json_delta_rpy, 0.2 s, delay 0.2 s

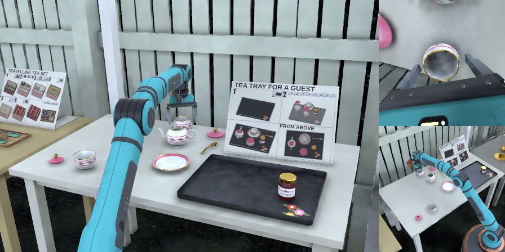R 848 595 47, 0 0 -100, -87 50 0, 109. Camera -222 -854 720, 57 74 -36, 78 -62 -4

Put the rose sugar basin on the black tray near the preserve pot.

{"arm": {"grip": 0.72}}
